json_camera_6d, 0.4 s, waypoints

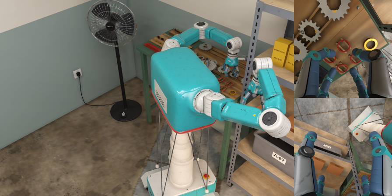R 520 20 1491, 6 77 64, -31 -59 74, 126, tips 0 -73 123, 72 0 123, 0 72 123, -72 0 123. L 528 -158 1961, 6 76 64, 67 44 -59, 50, tips 0 34 123, 30 0 123, 0 -29 123, -30 0 123. Base. Camera 1263, -7 -77 -64
{"right": {"position": [0.520, 0.020, 1.491], "rotation": [-0.948, 0.248, -0.202, -0.313, -0.594, 0.741], "gripper": 0.126, "thumb": [0.000, -0.073, 0.123], "index": [0.072, 0.000, 0.123], "middle": [0.000, 0.072, 0.123], "ring": [-0.072, 0.000, 0.123]}, "left": {"position": [0.528, -0.158, 1.961], "rotation": [0.738, -0.471, 0.483, 0.671, 0.445, -0.593], "gripper": 0.050, "thumb": [0.000, 0.034, 0.123], "index": [0.030, 0.000, 0.123], "middle": [0.000, -0.029, 0.123], "ring": [-0.030, 0.000, 0.123]}, "base": [0.000, 0.000, 0.000]}

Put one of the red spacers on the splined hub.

{"right": {"position": [0.520, 0.020, 1.491], "rotation": [-0.948, 0.247, -0.202, -0.313, -0.594, 0.741], "gripper": 0.126, "thumb": [0.000, -0.073, 0.123], "index": [0.072, 0.000, 0.123], "middle": [0.000, 0.072, 0.123], "ring": [-0.072, 0.000, 0.123]}, "left": {"position": [0.534, -0.115, 1.992], "rotation": [0.762, -0.452, 0.463, 0.644, 0.458, -0.613], "gripper": 0.050, "thumb": [0.000, 0.033, 0.123], "index": [0.032, 0.000, 0.123], "middle": [0.000, -0.032, 0.123], "ring": [-0.032, 0.000, 0.123]}, "base": [0.000, 0.000, 0.000]}
